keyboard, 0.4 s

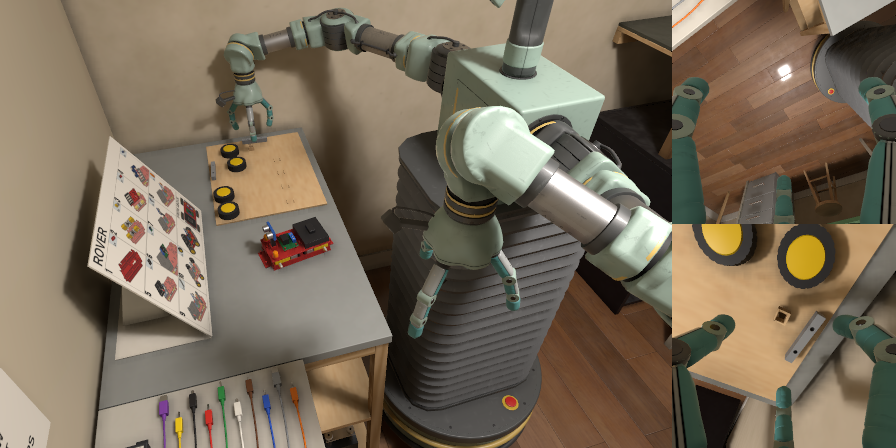R -275 753 1290, 1 100 -6, -18 6 98, 101, tips 0 -59 147, 51 30 147, -51 29 147. L 148 512 426, 0 100 0, -29 0 96, 142, tips 0 82 147, 71 -41 147, -71 -41 147. Base. Camera 825, -2 67 74, 100 2 0

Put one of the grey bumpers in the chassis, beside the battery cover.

R> f3
